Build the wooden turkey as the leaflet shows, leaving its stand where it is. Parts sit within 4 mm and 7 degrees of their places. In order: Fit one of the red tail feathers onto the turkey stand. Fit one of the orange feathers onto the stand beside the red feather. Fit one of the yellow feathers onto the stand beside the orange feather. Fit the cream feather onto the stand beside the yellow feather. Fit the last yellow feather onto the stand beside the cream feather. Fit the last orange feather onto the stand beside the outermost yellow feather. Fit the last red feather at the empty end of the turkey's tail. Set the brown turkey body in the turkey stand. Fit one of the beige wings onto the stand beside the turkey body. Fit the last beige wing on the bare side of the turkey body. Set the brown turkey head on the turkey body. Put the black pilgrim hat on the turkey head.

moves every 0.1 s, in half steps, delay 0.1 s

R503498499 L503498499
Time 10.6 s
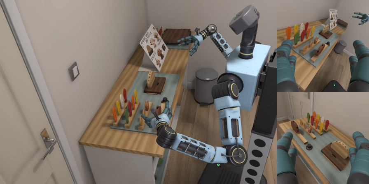C535 R561691644415531457451483585112t519434631i519566631m481566631r481434631e650723628 L504697486486523596591466521112t519566631i519434631m481434631r481566631e581716432

R501496498499500502500
R495490492492500502500
R487478483479498503500e497496505
R477460469463496505500e496492510
R470440455445494505500e496488514
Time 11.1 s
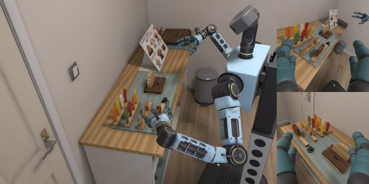C535 R559689642415528455450488586112t519434631i519566631m481566631r481434631e650723628 L504696486486523596591466521112t519566631i519434631m481434631r481566631e581716432

R464420444426490505500e492486516
R462404438403486500500e490482520
R459392438382480491500e489480521
R459382445363472481500e485476524
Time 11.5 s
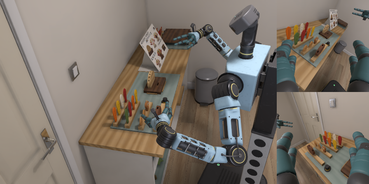C535 R553675633418505443446524581112t519434631i519566631m481566631r481434631e649721631 L504696486486523596591466521112t519566631i519434631m481434631r481566631e581716432

R456382460342466468500e484474525
R450388482323458454500e486470526
R439406511307450439500e487468527
R424436542294446426500e490466527
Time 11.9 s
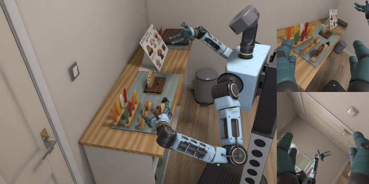C535 R545656627427467441447582520112t519434631i519566631m481566631r481434631e646716636 L504696486486523596591466521112t519566631i519434631m481434631r481566631e581716432

R408478567280442414500e492462528
R395528580269444405500e501458529
R393588579260452397500
R404660569255466386500
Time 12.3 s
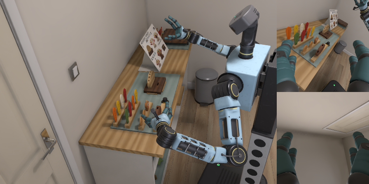C535 R530651637419448472497551414112t519434631i519566631m481566631r481434631e645710640 L504696486486523596591466521112t519566631i519434631m481434631r481566631e581716432

R431734549253486378500
R476792530260512371500e531440529
R516802531285542372500e515438529
R542752557328570383500e484434528
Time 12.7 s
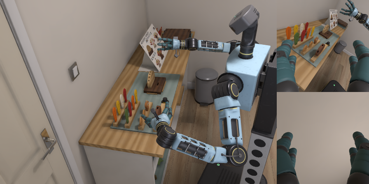C535 R518689646400502506494425435112t519434631i519566631m481566631r481434631e648702645 L504696486486523596591466521112t519566631i519434631m481434631r481566631e581716432

R557680586373590398500e457432527
R570616602408600410500e443430523
R586568600432604421500e443428518
R600530589448604429500e446428513
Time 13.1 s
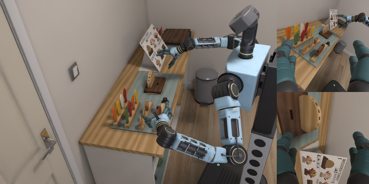C535 R527720660428565524436424515112t519434631i519566631m481566631r481434631e644692649 L504697487486523596591466521112t519566631i519434631m481434631r481566631e581716432

R605502577460600439500e451430509
R605480562472592447500e461434506
R596468550481582455500e467440503
R585462538489570465500e476452501
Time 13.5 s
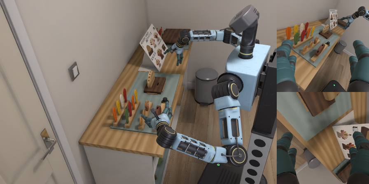C535 R545723673471590534438456565112t519434631i519566631m481566631r481434631e638681651 L504696486486523596591466521112t519566631i519434631m481434631r481566631e581716432

R570462528494556472500e481462500
R553468517497542479500e484470499
R534478510499526487500e488478500
R517486504
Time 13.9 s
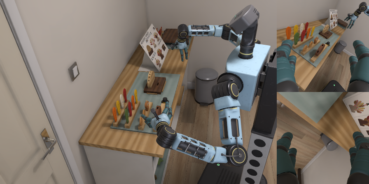C535 R556717677496594535456467583112t519434631i519566631m481566631r481434631e635674651 L504696486486523596591466521112t519566631i519434631m481434631r481566631e581716432

hold
R502496501
hold
hold
Rt500508500i500499499m500499499r500501499
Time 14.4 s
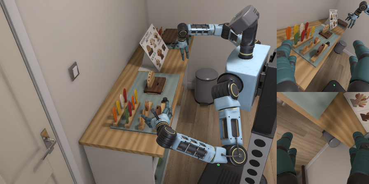C535 R558716678499594535458468585112t519434631i519566631m481566631r481434631e634672651 L504696486486523596591466521112t519566631i519434631m481434631r481566631e581716432

Rt500515502i500492502m500492502r500508502
Rt500525504i500481505m500481505r500519505
Rt500527502i500481505m500481505r500519505
Rt500523499i500483503m500483503r500517503
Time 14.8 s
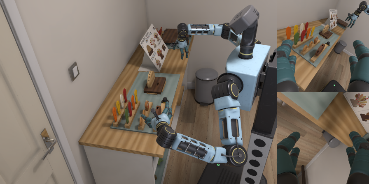C535 R558716678499594535458468585087t519452634i519556634m481556634r481444634e634672651 L504696486486523596591466521112t519566631i519434631m481434631r481566631e581716432

Rt500516497i500489501m500489501r500511501
Rt500508497i500492500m500492500r500508500
Ri500493499m500493499r500507499
Ri500494499m500494499r500506499
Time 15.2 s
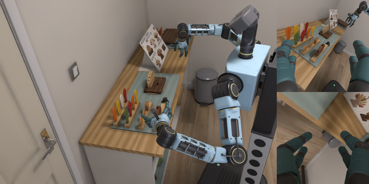C535 R558716678499594535458468585053t519473632i519542636m481542636r481458636e634672651 L504696486486523596591466521112t519566631i519434631m481434631r481566631e581716432

Ri500494499m500494499r500506499
Ri500494498m500494498r500506498
Ri500494498m500494498r500506498
Ri500494498m500494498r500506498
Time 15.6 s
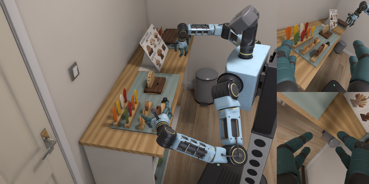C535 R558716678499594535458468585045t519473631i519535634m481535634r481465634e634672651 L504696486486523596591466521112t519566631i519434631m481434631r481566631e581716432

Ri500494498m500494498r500506498
Ri500495498m500495498r500505498
hold
R506498499
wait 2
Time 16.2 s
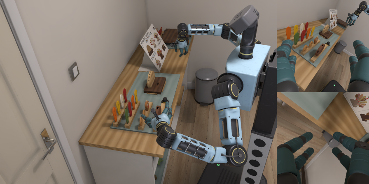C535 R558716678499594535458468585038t519473631i519527631m481527631r481473631e634672651 L504696486486523596591466521112t519566631i519434631m481434631r481566631e581716432

hold
hold
B500499502
B501497509
B503495520
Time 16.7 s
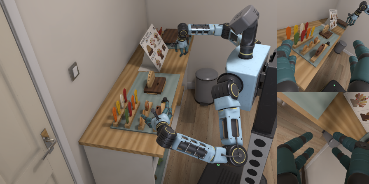C535 R558716677499594535458468585038t519473631i519527631m481527631r481473631e634672651 L504697486486523596591465521112t519566631i519434631m481434631r481566631e581716432

B505492531
B506489541
L502500501 B508486550
B509484557
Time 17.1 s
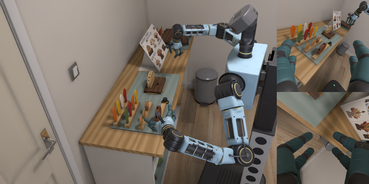C535 R545716674496594535450468581038t519473631i519527631m481527631r481473631e623672655 L508697479478523595589465529112t519566631i519434631m481434631r481566631e589716432

B510482564
B511481570
B512479575
B512479577
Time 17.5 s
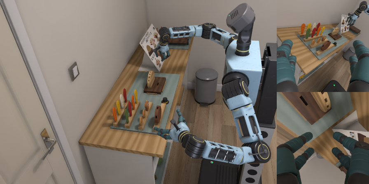C535 R518716665489594533436468570038t519473631i519527631m481527631r481473631e599672660 L519697466460523589582466546112t519566631i519434631m481434631r481566631e608716435

B513479579
B513479579
B513478578
B512479575
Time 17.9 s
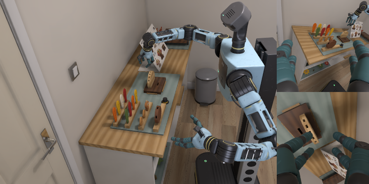C535 R487716645482594530421468553038t519473631i519527631m481527631r481473631e567672660 L536697452440523577569466564112t519566631i519434631m481434631r481566631e630716443

B511481571
B510482566
B509484559
B508486551
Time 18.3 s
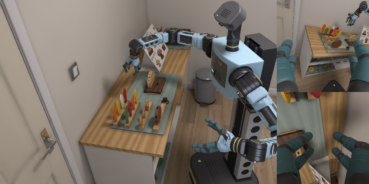C535 R465716622476594525412468534038t519473631i519527631m481527631r481473631e539672654 L553697444425523562553466577112t519566631i519434631m481434631r481566631e647716455

B507488542
B505491533
B503494522
B501497512
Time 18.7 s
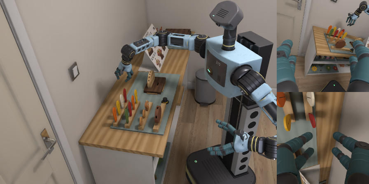C535 R453716605472594521408468522038t519473631i519527631m481527631r481473631e523672647 L565697441417523551543466584112t519566631i519434631m481434631r481566631e656716464

hold
hold
hold
hold
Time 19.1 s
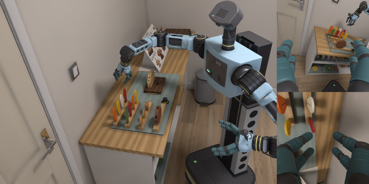C535 R452716602472594521408468520038t519473631i519527631m481527631r481473631e520672645 L567697440416523550541466585112t519566631i519434631m481434631r481566631e658716466

R502518504t500505500i500495500m500495500r500505500
R503538507
R505570510500502500500t500505500i500495500m500495500r500505500
R505596515t500505500i500495500m500495500r500505500
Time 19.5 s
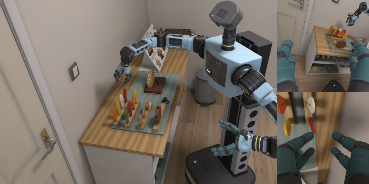C535 R452719602472594521408468520032t519476631i519524631m481524631r481476631e521673646 L567697440416523550541466585112t519566631i519434631m481434631r481566631e658716466

R506608516t500505500i500495500m500495500r500505500
R505606515500502500500t500505500i500495500m500495500r500505500
R505592510t500505500i500495500m500495500r500505500
R504578505t500505500i500495500m500495500r500505500
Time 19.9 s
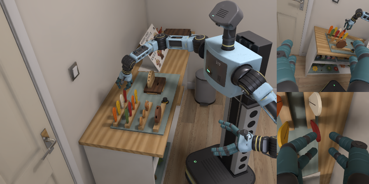C535 R452734604473594522408468521021t519482631i519519631m481519631r481481631e522678647 L567697440416523550541466585112t519566631i519434631m481434631r481566631e658716466

R503556502t500505500i500495500m500495500r500505500
R503536502t500505500i500495500m500495500r500505500
R502518501t500505500i500495500m500495500r500505500
Rt500505500i500495500m500495500r500505500
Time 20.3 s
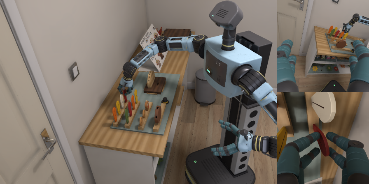C535 R453745605473594522408468522009t519488631i519514631m481514631r481486631e522682646 L567697440416523550541466585112t519566631i519434631m481434631r481566631e658716466

Rt500505500i500495500m500495500r500505500
Rt500499500i500499500m500497500r500505500
Rt500503498i500493497m500494497r500505498
Rt500507496i500487494m500488494r500510495
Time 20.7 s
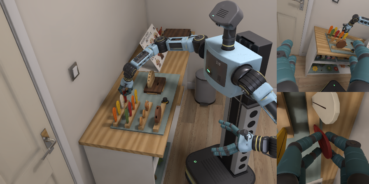C535 R453746605472594522408468522004t519491632i519512632m481511632r481490632e522682646 L567697440416523550541466585112t519566631i519434631m481434631r481566631e658716466

Rt500511495i500483492m500483492r500514492
Rm500485492
hold
R502498501500500500500
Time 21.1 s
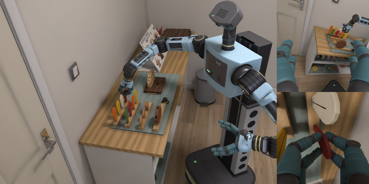C535 R453746605473594522408468522001t519492630i519510631m481509631r481491631e522682646 L567697440416523550541466585112t519566631i519434631m481434631r481566631e658716466

R501492503e497490498
R501480503
R501462503
R502444501
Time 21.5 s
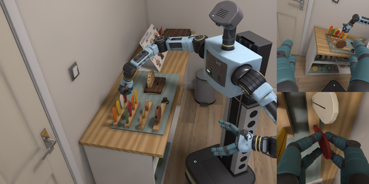C535 R453745605473594521408468522001t519492630i519510631m481509631r481491630e522681646 L567697440416523550541466585112t519566631i519434631m481434631r481566631e658716466

R509436515497500501500
R521446537493500500500
R537458569487498501500
R552468597480498502500
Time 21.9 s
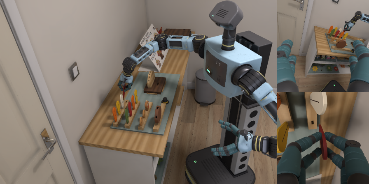C535 R454736607472594520408468522001t519492630i519509631m481508630r481491630e523678649 L567697440416523550541465584112t519566631i519434631m481434631r481566631e658716466

R561472620473498502500
R569474629468498501500
R570476632464496501500
R572478633461496501500
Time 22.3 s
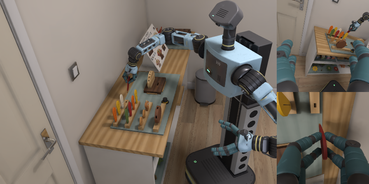C535 R462732623471595507408470525001t519492630i519509631m481508630r481491630e539675666 L567697440416523550541466584112t519566631i519434631m481434631r481566631e658716466

R572478633458496502500
R572480633456496503500e636476547
R571480635455496504500m500487495
R571482635453496503500
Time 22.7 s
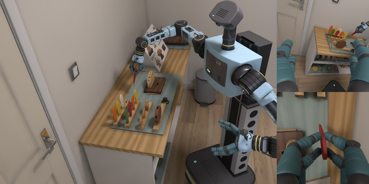C535 R474729644471594485407476528001t519492630i519509631m481508630r481491630e561669677 L567697440416523550541466584112t519566631i519434631m481434631r481566631e658716466

R572484636453496503500
R572486633453494503500
R573488632455494504500
R574490630456494505500
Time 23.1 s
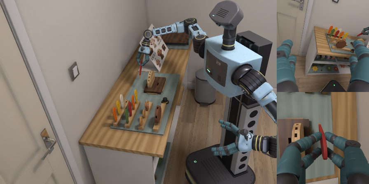C535 R485726665470587460407482532001t519492630i519509631m481508631r481491630e577669680 L567696440416523550541466585112t519566631i519434631m481434631r481566631e658716466

R575496628459496505500
R579504626460496503500
R580522613465496504500
R580544594470496502500e442538494
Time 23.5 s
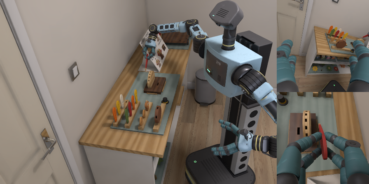C535 R497725686469574440406488533001t519492630i519509631m481508631r481491630e578672680 L567696440416523550541466585112t519566631i519434631m481434631r481566631e658716466

R571558564477496502500e446546492
R553560532484498499500e459544493
R532548509491498499500e474534496
R517528499
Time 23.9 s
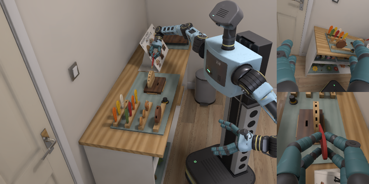C535 R509733698469562428406492533001t519492630i519509631m481508631r481491630e570678679 L567696441416523550541466585112t519566631i519434631m481434631r481566631e658716466

hold
hold
hold
hold
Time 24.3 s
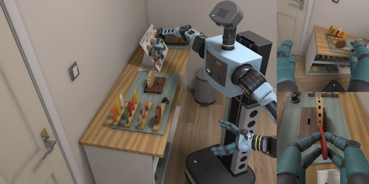C535 R511736698470561427406493533001t519492630i519509631m481508631r481491630e569680679 L567696441416523550541466585112t519566631i519434631m481434631r481566631e658716466

hold
hold
R499500497
hold
R499500497
R499500497
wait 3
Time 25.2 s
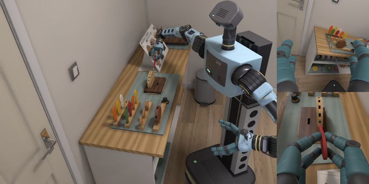C535 R510737698470561427406493533001t519492630i519509631m481508631r481491630e569680679 L567696441416523550541466585112t519566631i519434631m481434631r481566631e658716466

R502500497
R501502491499502502500
R500504488498506503500
R499504487498506506500
R499504487
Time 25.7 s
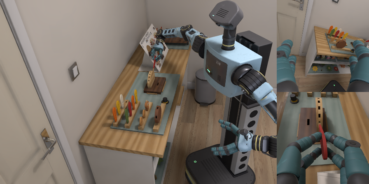C535 R510737697468561427406492534001t519492630i519509631m481508631r481491630e571681679 L567696441416523550541466585112t519566631i519434631m481434631r481566631e658716466

R497504486e518508502
R497506486e514510500
R497506486e512508500
R497506486e513508499
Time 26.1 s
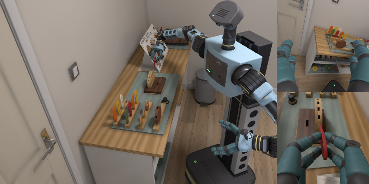C535 R510738695466560427407491536001t519492630i519509631m481508631r481491630e575682679 L567696441416523550541466585112t519566631i519434631m481434631r481566631e658716466

R498506485e512508500
R497506486e510508499
R497506486e510508499
R497506486e510508499
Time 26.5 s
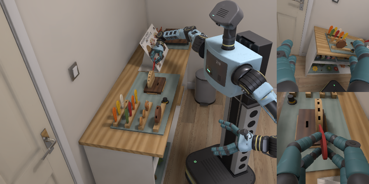C535 R509740693466560427407491536001t519492630i519509631m481508631r481491630e577683679 L567696441416523550541466585112t519566631i519434631m481434631r481566631e658716466

R497506486e511508498
R499506487e507508500
R499506487e507506500
Re506504499
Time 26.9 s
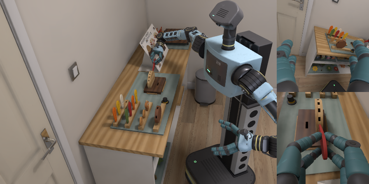C535 R509741691466560427407491535001t519492630i519509631m481508631r481491630e578684679 L567696441416523550541466585112t519566631i519434631m481434631r481566631e658716466

hold
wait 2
Rt500508497i500487494m500488495r500511495
R499500497t500503499i500494498m500495498r500505498
Rt500499500i500501500m500501500r500499500
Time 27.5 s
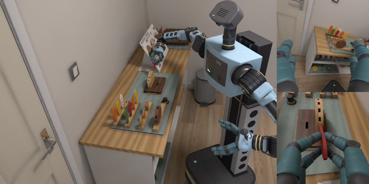C535 R509741690466560427407490536001t519492631i519509631m481509631r481491630e579685679 L567696441416523550541466585112t519566631i519434631m481434631r481566631e658716466

R500498500t500497500i500503500m500503500r500497500
Rt500495500i500505500m500505500r500495500
R501496506t500488500i500511500m500511500r500488500
R505490515r500490500
R510482525t500493500i500507500
